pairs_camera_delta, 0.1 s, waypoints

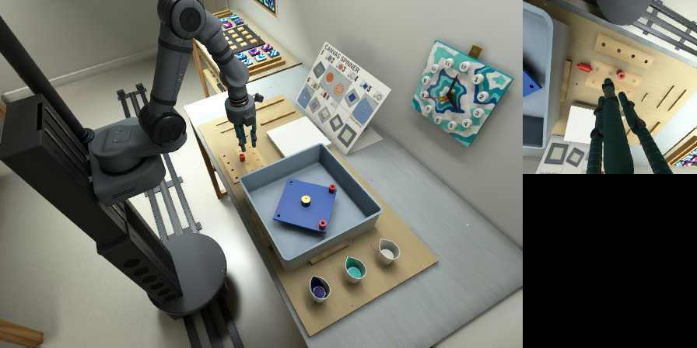R -54 -113 1115, 9 63 77, -100 4 9, 35. Base. Camera 1737, -9 -63 -77

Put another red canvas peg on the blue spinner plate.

position x=-28 y=+14 z=+49 rotation rx=+0.1 ry=+0.3 rz=+0.5 | base forward=+0 left=-1 turn_left=+0.0
